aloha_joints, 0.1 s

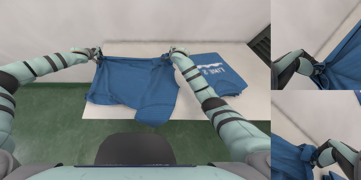R joints 48 30 -20 82 22 -72 64, 702 -250 66, 37 -8 -93, 91 -19 37, 0, tips 10 28 105, 18 41 105, 3 41 107. L joints 73 60 -75 82 38 -32 74, 699 245 67, 37 -8 -93, -91 18 -38, 0, tips 12 -29 105, 18 -40 105, 4 -41 106. Torso joints 208. Base. Head 0 50. Camera 161 0 512, 50 0 -87, 0 -100 0
[1.267, 1.049, -1.304, 1.428, 0.666, -0.551, 1.286, 0.00, 0.012, -0.029, 0.105, 0.018, -0.040, 0.105, 0.004, -0.041, 0.106, 0.837, 0.528, -0.353, 1.435, 0.392, -1.264, 1.120, 0.00, 0.010, 0.028, 0.105, 0.018, 0.041, 0.105, 0.003, 0.041, 0.107, 0.208, 0.000, 0.000, 0.000, -0.002, 0.873]

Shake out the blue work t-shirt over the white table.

[1.271, 1.041, -1.311, 1.411, 0.673, -0.543, 1.278, 0.00, 0.020, -0.074, 0.075, 0.013, -0.013, 0.086, 0.005, -0.024, 0.095, 0.843, 0.527, -0.357, 1.418, 0.390, -1.254, 1.116, 0.00, 0.020, 0.074, 0.076, 0.013, 0.012, 0.085, 0.006, 0.023, 0.094, 0.208, 0.000, 0.000, 0.000, -0.002, 0.872]
